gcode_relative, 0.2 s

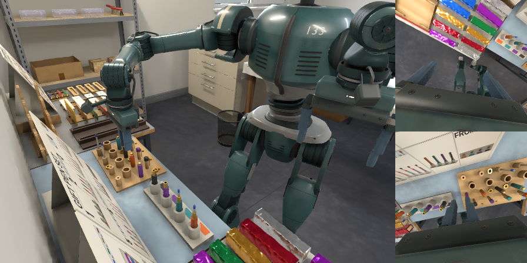R 459 -311 942, 0 0 -100, -28 -96 0, 20. L 371 200 1101, 0 0 -100, 0 -100 0, 110. Base. Camera 837 224 1355, -70 -51 -51, -60 80 2

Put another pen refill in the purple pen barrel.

T1 G91 G1 X-3.1 Y-45.6 Z-5.2 A0.1 B-0.1 C-0.5 S20.2
